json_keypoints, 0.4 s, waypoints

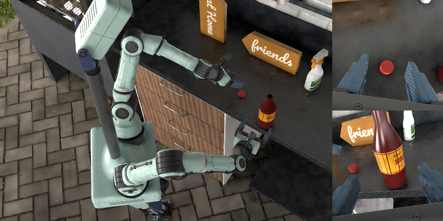R 518 -46 114, 58 78 -23, 80 -60 -4, 94. L 487 211 110, 68 16 -71, 30 -95 7, 60. Camera 198 -896 1564, -2 57 -82, 99 -11 -11
{"right": {"points": [448.4, -140.0, 141.3, 472.4, -11.8, 115.8, 563.4, -80.4, 111.7]}, "left": {"points": [404.8, 191.1, 195.8, 498.6, 172.5, 113.1, 474.6, 248.6, 107.4]}}

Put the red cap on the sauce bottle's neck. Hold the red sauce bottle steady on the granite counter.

{"right": {"points": [461.2, -125.1, 126.9, 487.3, 2.7, 101.6, 577.7, -66.8, 100.8]}, "left": {"points": [421.1, 168.8, 177.2, 502.0, 156.9, 80.7, 473.0, 231.4, 80.3]}}
